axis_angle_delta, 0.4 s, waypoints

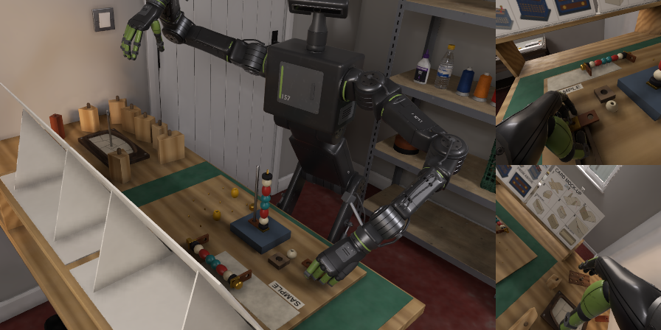R 418 -364 402, 0 0 -100, 100 0 0, 96, tips 15 -12 123, 21 106 124, 4 106 125, -13 107 122, -28 104 102. L 531 352 16, -8 -43 -90, -98 20 -1, 20, tips 16 -22 106, 17 -72 108, 6 -44 74, -10 -41 66, -21 -39 60. Base. Camera 1345 712 817, -70 -51 -50, -61 79 5

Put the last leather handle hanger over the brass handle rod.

right position: 0.0 0.0 0.0; rotation: 0.96 -0.25 0.09 0.1
left position: 0.0 0.1 -0.1; rotation: 0.43 -0.65 0.63 0.1; gripper: 1.3; thumb: 0.1 -0.5 0.0; index: 0.1 0.5 0.0; middle: 0.0 0.0 0.0; ring: 0.0 0.0 0.0; little: 0.0 0.0 0.0
base: 0.0 0.0 0.0
